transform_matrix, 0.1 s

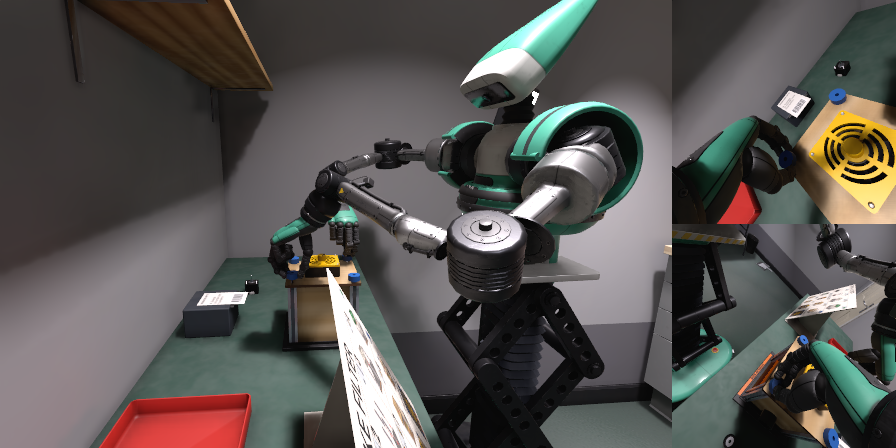R 378 -102 187, 1 -2 -100, -20 98 -2, 5, tips 15 36 124, 24 57 125, 6 54 123, -10 40 63, -21 39 57. L 515 39 183, -1 -1 -100, -93 36 0, 20, tips 15 -29 124, 23 -63 125, 6 -64 125, -10 -43 55, -22 -42 50. Base. Camera 473 798 450, -7 -98 -21, -100 7 0
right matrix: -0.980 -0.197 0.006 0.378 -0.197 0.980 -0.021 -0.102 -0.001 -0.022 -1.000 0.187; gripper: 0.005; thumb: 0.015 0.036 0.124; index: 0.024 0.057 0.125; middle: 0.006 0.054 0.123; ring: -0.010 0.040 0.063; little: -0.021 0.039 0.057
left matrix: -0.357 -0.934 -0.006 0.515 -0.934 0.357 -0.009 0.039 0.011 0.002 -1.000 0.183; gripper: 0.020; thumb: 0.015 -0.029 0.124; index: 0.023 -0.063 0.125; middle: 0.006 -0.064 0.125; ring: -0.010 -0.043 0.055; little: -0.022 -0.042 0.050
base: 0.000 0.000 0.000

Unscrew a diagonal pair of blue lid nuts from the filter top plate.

right matrix: -0.752 -0.659 -0.009 0.378 -0.659 0.752 -0.006 -0.100 0.010 0.002 -1.000 0.178; gripper: 0.000; thumb: 0.017 0.050 0.119; index: 0.022 0.050 0.122; ring: -0.010 0.040 0.061; little: -0.021 0.040 0.055
left matrix: -0.357 -0.934 -0.009 0.517 -0.934 0.357 -0.010 0.039 0.013 0.004 -1.000 0.182; gripper: 0.005; thumb: 0.016 -0.043 0.120; index: 0.023 -0.058 0.124; middle: 0.005 -0.058 0.123; ring: -0.011 -0.044 0.055; little: -0.021 -0.042 0.051
